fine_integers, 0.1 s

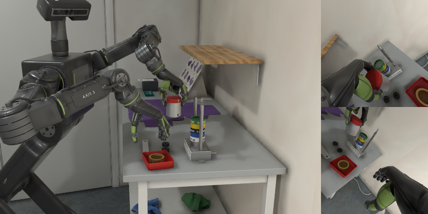R 410 -249 171, 1 0 -100, 86 52 1, 71, tips 15 4 124, 21 90 126, 4 90 125, -12 90 122, -27 90 109. L 457 36 212, 1 1 -100, -97 -25 -1, 50, tips 16 -14 125, 24 -79 125, 6 -79 125, -11 -43 56, -22 -42 51. Base. Camera 598 -1274 558, -14 95 -27, 99 15 0
41001,-24912,17095,15406,27335,119,7096,1501,386,12428,2128,8963,12553,379,9002,12537,-1207,9040,12179,-2733,9041,10878,45731,3647,21197,-24740,19177,-23,5030,1558,-1380,12457,2399,-7912,12545,648,-7908,12527,-1055,-4330,5550,-2220,-4218,5054,0,0,0

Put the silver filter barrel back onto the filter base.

40993,-24892,17118,15400,27333,116,7091,1526,406,12448,2125,8984,12552,382,9022,12539,-1211,9077,12180,-2759,9203,10909,48981,3230,22220,-24746,19171,-80,3530,1706,-3646,12047,2258,-6775,12330,628,-6662,12221,-1078,-4361,5538,-2177,-4216,5046,20,-3,-1
